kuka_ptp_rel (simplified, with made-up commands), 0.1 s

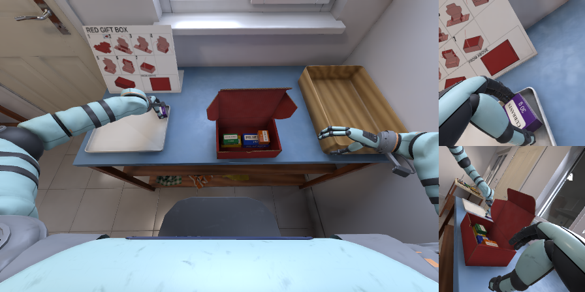R joints -12 58 18 104 147 -81 -36, 350 -362 905, 6 54 -84, 58 67 47, 59, tips 13 3 104, 18 75 105, 4 76 105. L joints 55 58 -66 88 51 -58 97, 591 281 789, 6 -16 -99, -95 -31 -1, 59, tips 13 -3 105, 18 -75 106, 3 -73 106. Torso joints 237. Base. Head 0 56. Camera 130 -1 1341, 44 0 -90, 0 -100 0

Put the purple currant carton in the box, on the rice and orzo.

R: GRIP(59.1)
L: PTP_REL {A1 -0.09, A2 -0.11, A3 -0.02, A4 -0.15, A5 -0.16, A6 0.14, A7 -0.02}
L: GRIP(51.6)
L: SET_thumb({thumb_x 0.0, thumb_y -1.1, thumb_z 0.0})
L: SET_index({index_x 0.0, index_y 1.0, index_z 0.0})
L: SET_middle({middle_x 0.0, middle_y 1.5, middle_z -0.1})
